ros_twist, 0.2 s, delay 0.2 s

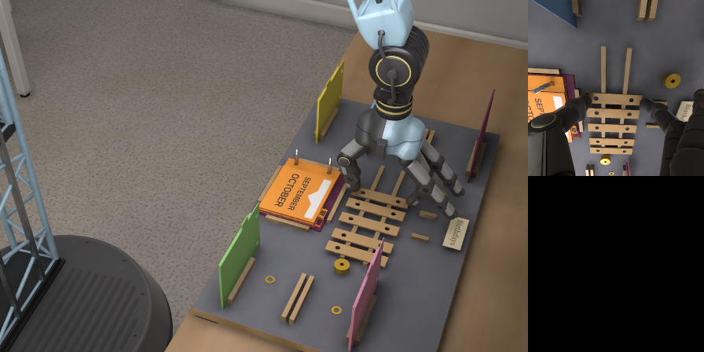R 780 50 53, 1 -1 -100, 99 -10 1, 83, tips 0 -54 176, 30 124 157, 0 52 178, -30 125 157. Camera 867 -978 1002, -21 71 -67, 96 28 -1

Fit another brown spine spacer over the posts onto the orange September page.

twist: {linear: {x: 0.000, y: 0.000, z: 0.000}, angular: {x: 0.00, y: 0.00, z: -0.04}}
gripper: {position: 0.075}
thumb: {thumb_x: 0.000, thumb_y: 0.027, thumb_z: 0.000}
index: {index_x: 0.000, index_y: 0.000, index_z: 0.000}
middle: {middle_x: 0.000, middle_y: -0.028, middle_z: 0.000}
ring: {ring_x: 0.000, ring_y: 0.000, ring_z: 0.000}
